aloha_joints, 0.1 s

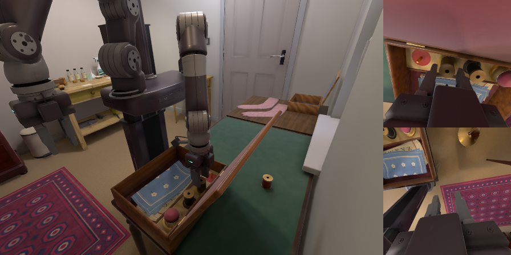R joints 74 -19 56 105 -1 38 -73, 133 -444 1052, -1 0 -100, 0 -100 0, 34. L joints -51 74 -7 90 -1 23 52, 345 -165 826, 1 0 -100, 0 -100 0, 43. Torso joints 789. Base. Camera 611 -526 1269, -56 69 -47, 80 60 -6
[-0.894, 1.296, -0.124, 1.563, -0.013, 0.401, 0.906, 0.46, 1.290, -0.333, 0.973, 1.841, -0.009, 0.664, -1.280, 0.36, 0.789, 0.000, 0.000, 0.000]

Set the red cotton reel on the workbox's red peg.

[-0.879, 1.184, -0.119, 1.655, -0.016, 0.409, 0.868, 0.46, 1.290, -0.333, 0.973, 1.842, -0.009, 0.664, -1.280, 0.36, 0.789, 0.000, 0.000, 0.000]
